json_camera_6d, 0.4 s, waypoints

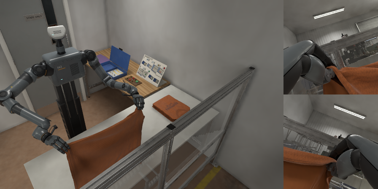R -453 325 1126, 75 66 9, 42 -36 -84, 0, tips 18 47 120, 24 58 125, 6 55 124, -13 51 121. L -24 105 1433, 15 93 -34, -41 37 83, 0, tips 16 -44 121, 24 -56 126, 6 -53 125, -13 -48 121. Base. Camera 2195, 2 -80 -60
{"right": {"position": [-0.453, 0.325, 1.126], "rotation": [0.522, -0.659, 0.541, 0.415, -0.358, -0.836], "gripper": 0.000, "thumb": [0.018, 0.047, 0.120], "index": [0.024, 0.058, 0.125], "middle": [0.006, 0.055, 0.124], "ring": [-0.013, 0.051, 0.121]}, "left": {"position": [-0.024, 0.105, 1.433], "rotation": [-0.898, -0.013, -0.439, -0.412, 0.368, 0.833], "gripper": 0.000, "thumb": [0.016, -0.044, 0.121], "index": [0.024, -0.056, 0.126], "middle": [0.006, -0.053, 0.125], "ring": [-0.013, -0.048, 0.121]}, "base": [0.000, 0.000, 0.000]}

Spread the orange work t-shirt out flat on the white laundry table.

{"right": {"position": [-0.483, 0.338, 1.178], "rotation": [0.524, -0.665, 0.532, 0.421, -0.341, -0.841], "gripper": 0.000, "thumb": [0.021, 0.069, 0.108], "index": [0.022, 0.036, 0.115], "middle": [0.006, 0.046, 0.119], "ring": [-0.013, 0.051, 0.121]}, "left": {"position": [-0.055, 0.117, 1.484], "rotation": [-0.895, -0.016, -0.446, -0.422, 0.354, 0.835], "gripper": 0.000, "thumb": [0.021, -0.069, 0.108], "index": [0.022, -0.033, 0.115], "middle": [0.006, -0.043, 0.120], "ring": [-0.013, -0.047, 0.121]}, "base": [0.000, 0.000, 0.000]}
